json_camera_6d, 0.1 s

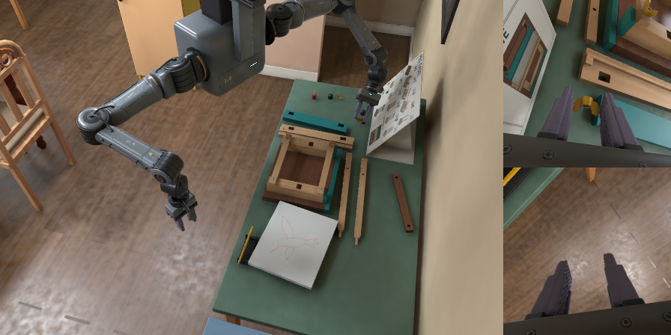R -225 190 1555, 8 67 74, -71 56 -43, 42. L 486 -224 2007, -36 93 8, -93 -36 -3, 34. Base. Camera 1464, -2 -66 -75
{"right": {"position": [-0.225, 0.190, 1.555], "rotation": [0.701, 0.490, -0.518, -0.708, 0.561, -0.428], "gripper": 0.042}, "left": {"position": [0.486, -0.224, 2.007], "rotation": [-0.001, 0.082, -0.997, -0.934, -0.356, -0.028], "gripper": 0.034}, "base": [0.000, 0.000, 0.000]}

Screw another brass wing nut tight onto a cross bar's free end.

{"right": {"position": [-0.225, 0.190, 1.556], "rotation": [0.701, 0.490, -0.518, -0.708, 0.561, -0.428], "gripper": 0.042}, "left": {"position": [0.475, -0.224, 1.978], "rotation": [0.236, 0.172, -0.956, -0.908, -0.312, -0.280], "gripper": 0.000}, "base": [0.000, 0.000, 0.000]}
